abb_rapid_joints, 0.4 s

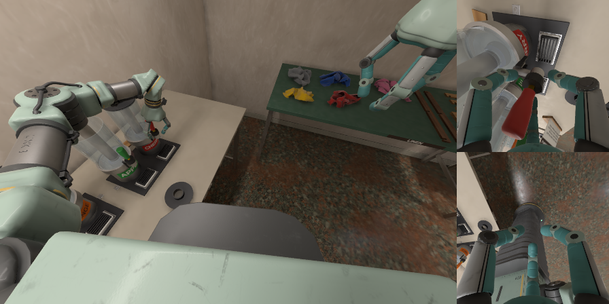R joints 126 50 -87 109 -112 142 -25, 383 -252 1352, 0 0 -100, -82 -58 0, 32, tips 0 -24 147, 21 12 146, -21 12 146. L joints 86 41 -102 69 -135 110 -74, 562 403 1003, -13 30 -95, 35 -88 -33, 57, tips 0 37 146, 32 -18 147, -32 -18 146. Torso joints 501. Base. Camera 100 7 1526, 58 6 -81, 10 -100 0
T_ROB_R: MoveAbsJ [125.9,49.6,-86.5,108.8,-112.3,142.2,-25.0], vmax, fine, tool0;
T_ROB_R: g_MoveTo 32.0;
T_ROB_R: Set_thumb [0.0,-24.5,146.7];
T_ROB_R: Set_index [20.5,11.9,146.4];
T_ROB_R: Set_middle [-20.6,11.9,146.3];
T_ROB_L: MoveAbsJ [85.9,40.7,-101.8,68.7,-135.0,109.8,-73.9], vmax, fine, tool0;
T_ROB_L: g_MoveTo 57.5;
T_ROB_L: Set_thumb [0.0,36.8,146.3];
T_ROB_L: Set_index [31.7,-17.9,146.6];
T_ROB_L: Set_middle [-32.1,-18.4,146.3];
Set_torso [500.7];
Set_base [0.0,0.0,0.0];

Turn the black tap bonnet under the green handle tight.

T_ROB_R: g_MoveTo 31.9;
T_ROB_R: Set_index [20.8,12.0,146.5];
T_ROB_R: Set_middle [-20.0,12.8,145.8];
T_ROB_L: MoveAbsJ [85.7,40.5,-101.4,67.6,-134.9,110.2,-71.9], vmax, fine, tool0;
T_ROB_L: g_MoveTo 43.0;
T_ROB_L: Set_thumb [0.0,29.5,146.3];
T_ROB_L: Set_index [24.6,-14.1,146.5];
T_ROB_L: Set_middle [-25.2,-14.8,146.3];
Set_base [-0.1,0.0,0.0];
